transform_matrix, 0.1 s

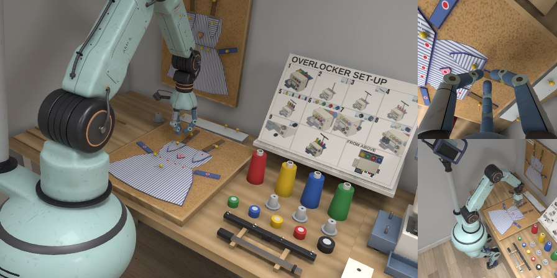R 452 40 48, -2 0 -100, 100 -3 -2, 15, tips 0 -17 146, 13 7 146, -12 7 146. Base. Camera -525 -574 668, 78 40 -49, 50 -86 9
matrix: 0.029 0.999 -0.017 0.452 1.000 -0.029 0.001 0.040 0.000 -0.017 -1.000 0.048; gripper: 0.015; thumb: 0.000 -0.017 0.146; index: 0.013 0.007 0.146; middle: -0.012 0.007 0.146
base: 0.000 0.000 0.000

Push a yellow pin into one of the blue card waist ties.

matrix: 0.029 0.999 -0.018 0.499 1.000 -0.029 0.001 0.052 0.000 -0.018 -1.000 0.049; gripper: 0.020; thumb: 0.000 -0.018 0.146; index: 0.016 0.009 0.147; middle: -0.016 0.009 0.146
